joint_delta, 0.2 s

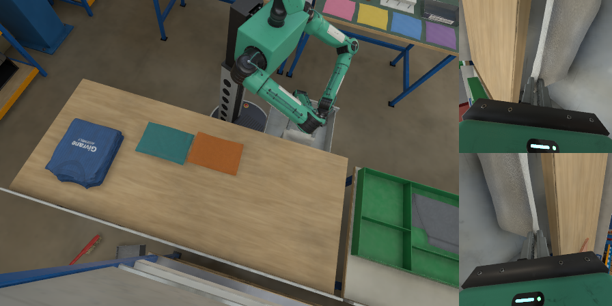R joints 76 -6 -130 102 70 -105 97, 377 -65 799, 29 -69 -66, 25 -61 75, 6. L joints 60 35 -101 101 41 -22 -69, 532 -3 799, 30 -68 -67, -26 61 -75, 7. Torso joints 696. Base. Camera 455 -930 2123, -18 33 -93, 78 63 8

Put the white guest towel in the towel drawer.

R483489493477493504498499 L486504498489489515496499 B500500500
